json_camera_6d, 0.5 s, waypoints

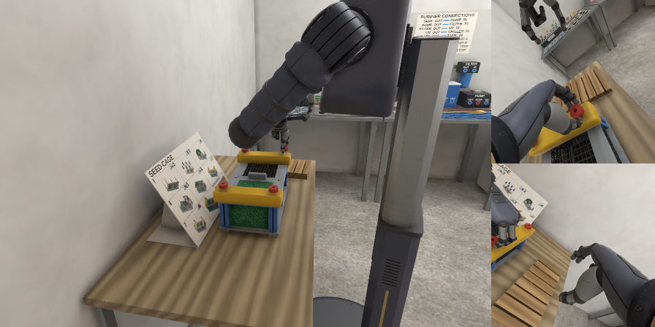R 249 -249 1409, -25 87 43, -95 -30 5, 75, tips 14 2 125, 24 91 126, 7 92 125, -9 40 66, -21 39 59. L 162 -69 1276, 6 87 49, -20 49 -85, 24, tips 15 -26 125, 23 -66 125, 6 -64 126, -10 -43 56, -22 -42 51. Base. Camera 647, -3 -92 -40
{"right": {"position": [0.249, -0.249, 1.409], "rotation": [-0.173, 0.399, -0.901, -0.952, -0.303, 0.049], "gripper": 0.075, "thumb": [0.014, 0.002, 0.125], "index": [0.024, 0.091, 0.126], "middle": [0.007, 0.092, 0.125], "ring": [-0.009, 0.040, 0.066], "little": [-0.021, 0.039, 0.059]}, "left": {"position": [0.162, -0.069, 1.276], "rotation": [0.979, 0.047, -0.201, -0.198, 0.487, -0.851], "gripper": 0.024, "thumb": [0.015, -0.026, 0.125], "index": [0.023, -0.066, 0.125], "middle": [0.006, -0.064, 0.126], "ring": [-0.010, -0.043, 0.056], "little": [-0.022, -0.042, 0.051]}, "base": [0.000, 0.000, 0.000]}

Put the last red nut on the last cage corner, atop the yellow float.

{"right": {"position": [0.249, -0.249, 1.409], "rotation": [-0.173, 0.399, -0.901, -0.952, -0.303, 0.049], "gripper": 0.075, "thumb": [0.015, 0.002, 0.125], "index": [0.024, 0.092, 0.126], "middle": [0.007, 0.092, 0.125], "ring": [-0.009, 0.041, 0.066], "little": [-0.021, 0.039, 0.059]}, "left": {"position": [0.161, -0.061, 1.280], "rotation": [0.979, 0.047, -0.201, -0.198, 0.486, -0.851], "gripper": 0.009, "thumb": [0.016, -0.038, 0.122], "index": [0.023, -0.059, 0.123], "middle": [0.006, -0.059, 0.124], "ring": [-0.010, -0.043, 0.056], "little": [-0.022, -0.042, 0.051]}, "base": [0.000, 0.000, 0.000]}
